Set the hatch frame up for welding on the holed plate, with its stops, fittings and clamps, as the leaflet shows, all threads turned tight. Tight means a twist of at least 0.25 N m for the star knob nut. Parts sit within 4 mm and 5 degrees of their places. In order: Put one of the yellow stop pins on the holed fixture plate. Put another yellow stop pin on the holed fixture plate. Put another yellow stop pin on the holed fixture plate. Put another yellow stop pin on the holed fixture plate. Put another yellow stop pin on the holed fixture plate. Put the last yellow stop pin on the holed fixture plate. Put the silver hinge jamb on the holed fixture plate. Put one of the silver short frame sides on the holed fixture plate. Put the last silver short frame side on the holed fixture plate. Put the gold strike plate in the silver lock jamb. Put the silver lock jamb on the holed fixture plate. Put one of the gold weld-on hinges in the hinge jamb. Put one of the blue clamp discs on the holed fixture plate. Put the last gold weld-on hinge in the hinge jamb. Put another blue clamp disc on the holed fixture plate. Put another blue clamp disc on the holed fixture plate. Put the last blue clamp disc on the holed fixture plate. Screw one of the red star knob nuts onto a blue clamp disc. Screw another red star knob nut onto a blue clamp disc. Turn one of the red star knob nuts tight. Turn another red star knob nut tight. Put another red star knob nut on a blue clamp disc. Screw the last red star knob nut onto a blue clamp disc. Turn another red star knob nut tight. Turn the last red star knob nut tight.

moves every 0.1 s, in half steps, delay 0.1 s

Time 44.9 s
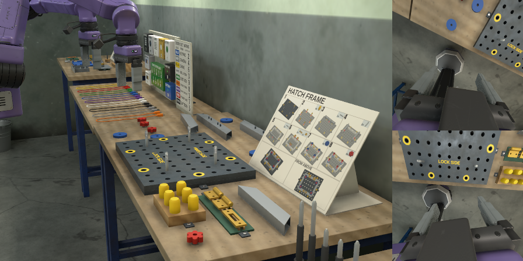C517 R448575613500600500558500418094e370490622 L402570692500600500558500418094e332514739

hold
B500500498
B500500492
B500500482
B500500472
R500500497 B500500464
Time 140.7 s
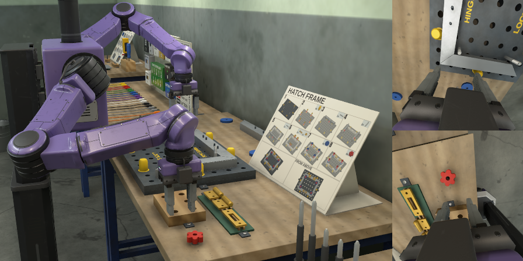C517 R490632513500600500406500465043e408591504 L487617687500600500406500466080e428526735

hold
hold
hold
B504500500
B516500500
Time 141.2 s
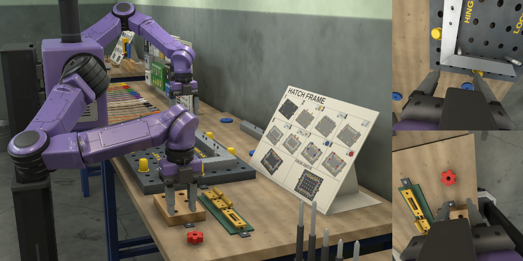C517 R491632513500600500406500465043e408591504 L487617687500600501406500466080e428526735

B532500500
L508504503499500501500 B546500500
B555500500
B558500500
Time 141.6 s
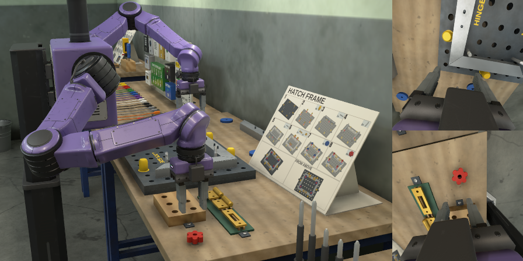C517 R504632517501600500406501465043e424591509 L500616691501600500406501466080e444526740

B553500500
B541500500
B526500500
hold
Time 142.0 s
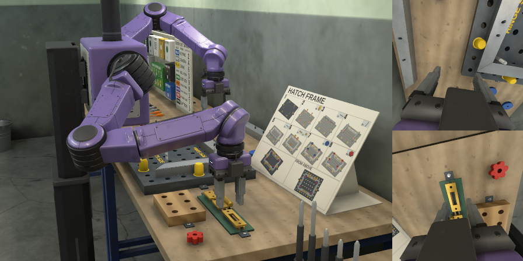C517 R524633524500600500406500465043e441591514 L520617698500600500406500466080e461526746

hold
hold
hold
hold
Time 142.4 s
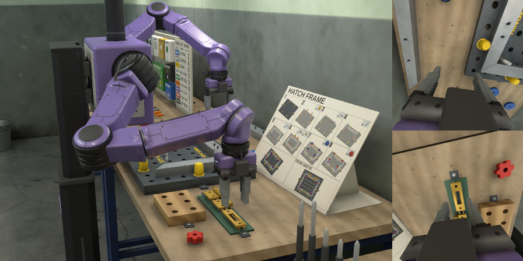C517 R523632524501600500406501465043e441591514 L520616698500600500406500466080e461526746

hold
hold
L497498500
hold
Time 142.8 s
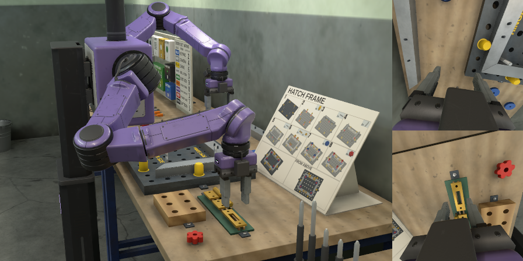C517 R524632524500600500406500465043e441591514 L520617698500600500406500466080e461526746

hold
hold
R500502500 L513506505
R499504501 L531512510
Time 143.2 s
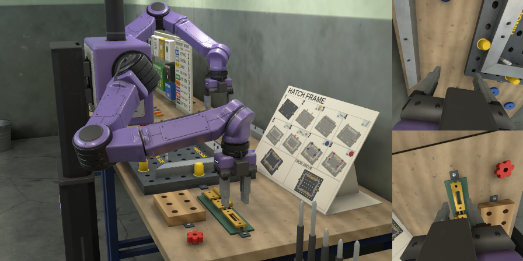C517 R524632524500600500406500465043e441591514 L520617698500600500406500466080e461526746

R497506500 L563522521
R500508500 L595534532
R500508500 L626542542
R500508500e499490496 L645546548
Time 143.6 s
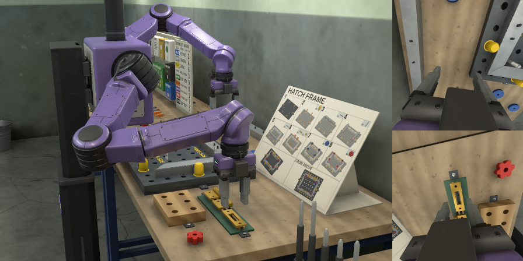C517 R524633524500600500406500465043e441591515 L530620701500600500406500466080e468530742

Re500488494 L647548547
L633548543
L603550532
L574552524
